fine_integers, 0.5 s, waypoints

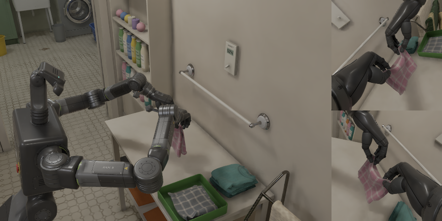R 623 -68 974, 15 21 -96, 77 59 25, 0, tips 18 46 121, 22 61 126, 4 59 126, -13 53 122, -28 54 110. L 624 32 974, 16 -21 -96, -76 60 -26, 0, tips 17 -45 121, 22 -59 126, 3 -58 126, -13 -52 122, -28 -53 110. Base. Camera 1 -1249 1841, 37 78 -50, 90 -44 -2
62307,-6842,97383,13385,27606,4031,0,1813,4639,12105,2235,6060,12608,422,5892,12584,-1286,5262,12217,-2762,5387,10961,62417,3223,97395,-13164,27621,-4042,0,1740,-4547,12088,2160,-5904,12578,328,-5812,12563,-1261,-5170,12200,-2799,-5308,10952,0,0,0

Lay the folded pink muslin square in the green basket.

62301,-6618,97402,13383,27608,4028,0,1880,6534,11156,2018,4216,11871,445,4990,12147,-1251,5260,12138,-2747,5424,10961,62415,3453,97392,-13163,27620,-4039,0,1896,-6486,11114,2037,-4112,11838,467,-4919,12149,-1260,-5157,12197,-2782,-5394,10953,-5,-4382,3
